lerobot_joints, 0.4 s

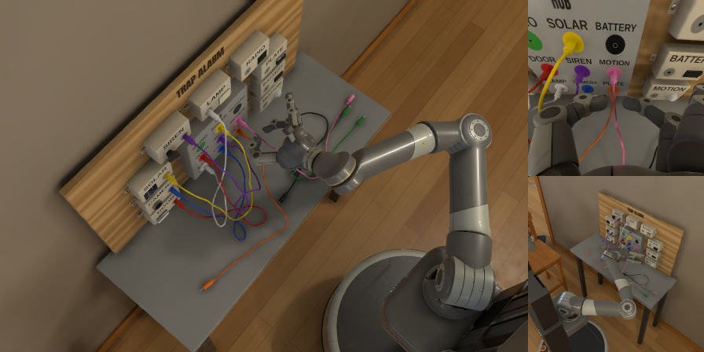R joints 56 86 108 128 70 -90 6, 698 84 160, 91 10 -41, 11 -99 0, 21, tips 0 -25 158, 30 124 158, 0 20 160, -30 124 157. Torso joints 501. Base. Camera 234 574 1490, 26 -28 -92, -70 -71 3
{"j1.pos": 56.4, "j2.pos": 86.1, "j3.pos": 108.1, "j4.pos": 128.3, "j5.pos": 70.3, "j6.pos": -89.9, "j7.pos": 6.2, "grip.pos": 14, "thumb_x.pos": 0.0, "thumb_y.pos": -24.7, "thumb_z.pos": 157.9, "index_x.pos": 30.3, "index_y.pos": 124.1, "index_z.pos": 157.5, "middle_x.pos": 0.0, "middle_y.pos": 19.8, "middle_z.pos": 159.9, "ring_x.pos": -30.3, "ring_y.pos": 124.1, "ring_z.pos": 156.9, "t1.pos": 501.5, "forward.pos": 0.0, "left.pos": 0.0, "turn_left.pos": 0.0}

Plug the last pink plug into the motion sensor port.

{"j1.pos": 66.4, "j2.pos": 75.5, "j3.pos": 114.3, "j4.pos": 130.6, "j5.pos": 94.9, "j6.pos": -98.2, "j7.pos": 8.7, "grip.pos": 12, "thumb_x.pos": 0.0, "thumb_y.pos": -22.3, "thumb_z.pos": 157.6, "index_x.pos": 30.3, "index_y.pos": 125.4, "index_z.pos": 156.8, "middle_x.pos": 0.0, "middle_y.pos": 19.5, "middle_z.pos": 159.7, "ring_x.pos": -30.3, "ring_y.pos": 124.4, "ring_z.pos": 156.5, "t1.pos": 501.4, "forward.pos": 0.0, "left.pos": 0.0, "turn_left.pos": 0.0}
